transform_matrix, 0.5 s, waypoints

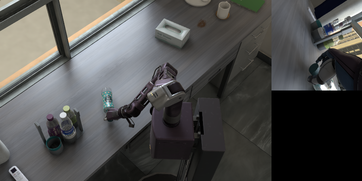R 340 -323 39, 23 -33 -91, 97 20 17, 29, tips 13 11 105, 12 67 106, 6 37 62, -8 34 56, -18 33 50. Base. Camera 161 690 1747, 2 -58 -81, -100 -3 0
matrix: -0.124 0.965 0.230 0.340 0.922 0.198 -0.332 -0.323 -0.366 0.171 -0.915 0.039; gripper: 0.029; thumb: 0.013 0.011 0.105; index: 0.012 0.067 0.106; middle: 0.006 0.037 0.062; ring: -0.008 0.034 0.056; little: -0.018 0.033 0.050
base: 0.000 0.000 0.000

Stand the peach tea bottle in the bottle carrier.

matrix: -0.123 0.965 0.230 0.340 0.923 0.197 -0.332 -0.323 -0.366 0.172 -0.915 0.038; gripper: 0.020; thumb: 0.013 0.017 0.105; index: 0.012 0.061 0.106; little: -0.018 0.033 0.051
